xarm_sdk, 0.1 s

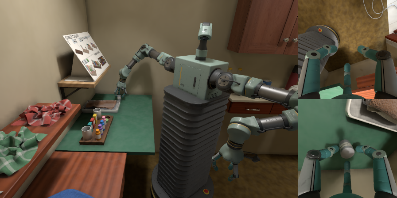R 248 -707 857, 16 -18 -97, 64 -73 24, 50, tips 0 -33 147, 28 17 146, -29 16 146. L 245 415 905, 0 0 -100, 50 87 0, 60, tips 0 38 146, 33 -19 146, -33 -19 146. Base. Camera 857 648 1511, -52 -74 -43, -82 57 4
right.set_servo_cartesian([247.8, -706.8, 856.8, 165.9, 0.1, 41.3])
right.set_gripper_position(299)
right.move_thumb(0.0, -33.4, 146.9)
right.move_index(28.0, 16.6, 146.5)
right.move_middle(-28.7, 16.2, 146.3)
left.set_servo_cartesian([244.6, 415.3, 904.9, -180.0, 0.0, 150.2])
left.set_gripper_position(358)
left.move_thumb(0.0, 37.8, 146.5)
left.move_index(32.8, -18.8, 146.5)
left.move_middle(-33.1, -19.1, 146.5)
base.move(0.0, 0.0, 0.0)

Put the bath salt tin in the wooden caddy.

right.set_servo_cartesian([247.9, -706.0, 849.4, 165.9, 0.0, 41.3])
right.set_gripper_position(300)
right.move_index(27.8, 16.4, 146.3)
right.move_middle(-28.8, 16.2, 146.2)
left.set_servo_cartesian([244.6, 415.5, 904.8, -179.9, 0.0, 150.2])
left.move_thumb(0.0, 37.9, 146.4)
left.move_index(32.8, -18.9, 146.4)
left.move_middle(-33.2, -19.2, 146.4)
